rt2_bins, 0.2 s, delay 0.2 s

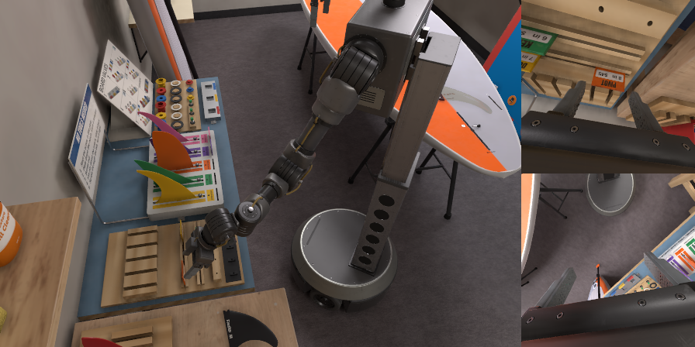R 302 -96 507, 0 0 -100, 0 100 0, 110. L 356 747 73, 45 34 -83, -61 79 0, 70. Base. Camera -126 1166 1105, 32 -60 -73, -89 -46 -1

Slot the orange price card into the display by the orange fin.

0 128 128 128 128 128 128 0 131 131 118 128 128 128 92 128 128 128
